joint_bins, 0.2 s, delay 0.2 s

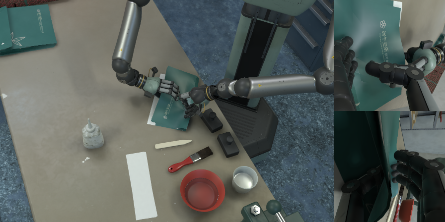R joints 44 52 -87 60 -57 58 -12, 387 -265 36, -17 90 -41, -7 40 91, 13, tips 0 -11 144, 23 16 146, 0 20 146, -23 17 146. L joints 57 10 -102 84 -19 -15 -119, 437 -225 72, 13 -73 -67, 10 -67 74, 25, tips 0 -23 117, 23 -66 149, 0 -66 149, -23 -65 150. Torso joints 800. Camera 1350 3 1425, -53 -16 -83, -36 93 5

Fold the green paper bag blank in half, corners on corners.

128 127 127 127 128 129 128 87 128 125 128 128 131 128 128 129 128 128 129 128 128 128 128 128 128 128 128 67 128 128 128 128 128 128 128 128 128 128 128 128 128
